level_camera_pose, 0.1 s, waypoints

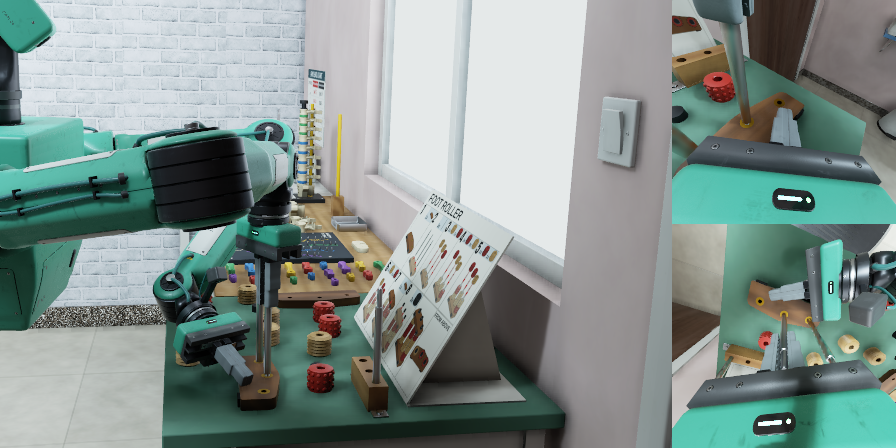R -95 376 1234, 0 100 0, -64 0 77, 11. L -128 492 1197, 61 39 -69, -75 1 -66, 0. Camera 523, 1 20 98, 100 -3 0
R476594559500600500436500577011 L468623549561539431425501434000

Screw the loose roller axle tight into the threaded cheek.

R476594558500600500511500599000 L468624550561541432425500434000
